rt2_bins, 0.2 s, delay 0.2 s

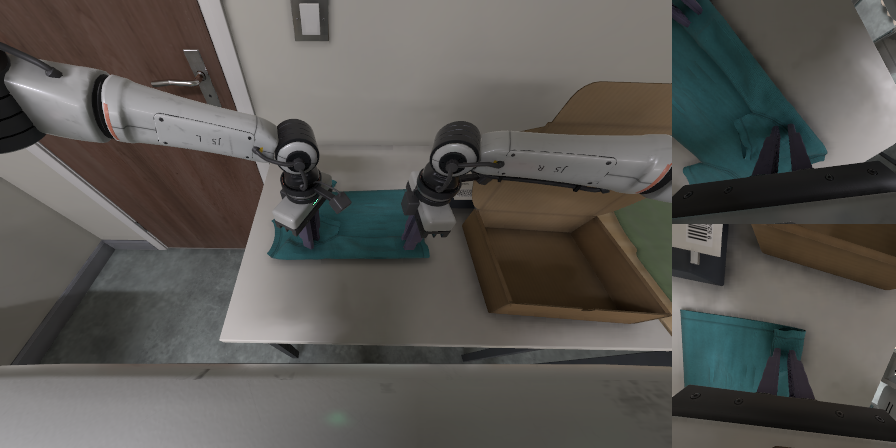R 422 -173 31, 0 0 -100, -100 -4 0, 14. L 426 59 32, 0 0 -100, -87 49 0, 16. Base. Head 0 54. Camera 143 0 492, 58 0 -81, 0 -100 0

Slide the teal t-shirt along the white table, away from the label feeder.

0 128 128 125 128 128 128 228 127 128 125 128 128 128 224 128 128 128 128 128
